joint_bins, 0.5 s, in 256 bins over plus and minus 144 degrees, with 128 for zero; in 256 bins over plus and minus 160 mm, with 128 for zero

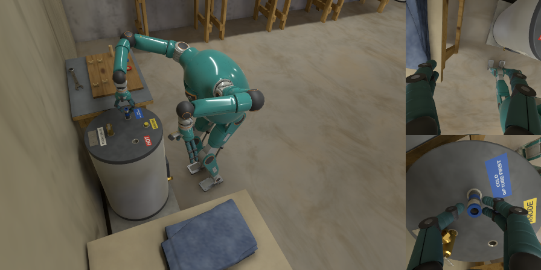R joints 124 62 -95 102 102 -76 -90, 519 -144 864, 1 0 -100, -89 46 -1, 32, tips 0 -25 145, 12 24 146, -12 24 147. L joints 28 126 6 99 -55 90 -71, 424 428 1029, 0 0 -100, 0 -100 0, 126, tips 0 75 145, 12 -74 147, -12 -74 147. Torso joints 380. Base. Camera 819 1160 2001, -38 -57 -73, -85 52 3

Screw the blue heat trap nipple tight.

126 128 131 128 127 126 73 27 128 134 128 128 122 128 128 121 128 128 128 128 128 128 128 128 255 128 128 128 128 128 128 128 128 128 127 128 128 128
